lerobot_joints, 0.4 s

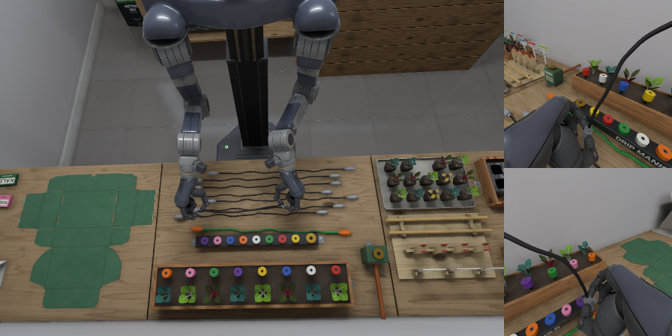R joints -19 8 11 114 -13 -70 65, 525 -159 159, 46 43 -78, 69 -73 0, 3, tips 18 34 106, 19 59 108, 6 45 63, -10 43 56, -22 42 51. L joints -15 -3 -8 109 -32 -62 93, 495 112 98, 53 -39 -75, -62 -79 -2, 3, tips 18 -34 106, 18 -59 108, 6 -45 62, -10 -43 56, -22 -42 51. Torso joints 658. Base. Camera 761 57 1143, -37 -4 -93, 2 100 -5
{"right_j1.pos": -18.6, "right_j2.pos": 7.5, "right_j3.pos": 11.4, "right_j4.pos": 113.8, "right_j5.pos": -12.9, "right_j6.pos": -70.5, "right_j7.pos": 65.3, "right_grip.pos": 3, "right_thumb_x.pos": 18.1, "right_thumb_y.pos": 33.6, "right_thumb_z.pos": 106.1, "right_index_x.pos": 18.6, "right_index_y.pos": 58.6, "right_index_z.pos": 107.6, "right_middle_x.pos": 6.2, "right_middle_y.pos": 44.9, "right_middle_z.pos": 62.6, "right_ring_x.pos": -10.1, "right_ring_y.pos": 42.9, "right_ring_z.pos": 56.0, "right_little_x.pos": -21.9, "right_little_y.pos": 41.7, "right_little_z.pos": 51.0, "left_j1.pos": -15.5, "left_j2.pos": -3.1, "left_j3.pos": -7.7, "left_j4.pos": 109.2, "left_j5.pos": -31.8, "left_j6.pos": -61.5, "left_j7.pos": 92.6, "left_grip.pos": 4, "left_thumb_x.pos": 17.8, "left_thumb_y.pos": -33.7, "left_thumb_z.pos": 106.4, "left_index_x.pos": 18.2, "left_index_y.pos": -58.7, "left_index_z.pos": 107.9, "left_middle_x.pos": 6.3, "left_middle_y.pos": -45.4, "left_middle_z.pos": 62.3, "left_ring_x.pos": -10.5, "left_ring_y.pos": -43.2, "left_ring_z.pos": 55.5, "left_little_x.pos": -22.1, "left_little_y.pos": -42.0, "left_little_z.pos": 50.8, "t1.pos": 658.4, "forward.pos": 0.0, "left.pos": 0.0, "turn_left.pos": 0.0}

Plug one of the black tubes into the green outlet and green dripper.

{"right_j1.pos": -20.5, "right_j2.pos": 24.2, "right_j3.pos": 14.1, "right_j4.pos": 94.5, "right_j5.pos": -17.6, "right_j6.pos": -64.0, "right_j7.pos": 70.1, "right_grip.pos": 0, "right_thumb_x.pos": 19.4, "right_thumb_y.pos": 43.6, "right_thumb_z.pos": 101.1, "right_index_x.pos": 20.5, "right_index_y.pos": 48.5, "right_index_z.pos": 102.4, "right_middle_x.pos": 6.3, "right_middle_y.pos": 44.7, "right_middle_z.pos": 63.2, "right_ring_x.pos": -10.6, "right_ring_y.pos": 42.6, "right_ring_z.pos": 55.7, "right_little_x.pos": -21.5, "right_little_y.pos": 41.6, "right_little_z.pos": 51.0, "left_j1.pos": -17.2, "left_j2.pos": 7.3, "left_j3.pos": -9.5, "left_j4.pos": 98.5, "left_j5.pos": -36.8, "left_j6.pos": -61.7, "left_j7.pos": 102.8, "left_grip.pos": 0, "left_thumb_x.pos": 18.3, "left_thumb_y.pos": -38.6, "left_thumb_z.pos": 103.6, "left_index_x.pos": 18.6, "left_index_y.pos": -54.4, "left_index_z.pos": 106.0, "left_middle_x.pos": 6.3, "left_middle_y.pos": -44.7, "left_middle_z.pos": 62.4, "left_ring_x.pos": -10.7, "left_ring_y.pos": -43.6, "left_ring_z.pos": 55.3, "left_little_x.pos": -21.7, "left_little_y.pos": -41.9, "left_little_z.pos": 50.8, "t1.pos": 658.3, "forward.pos": 0.0, "left.pos": 0.0, "turn_left.pos": 0.0}
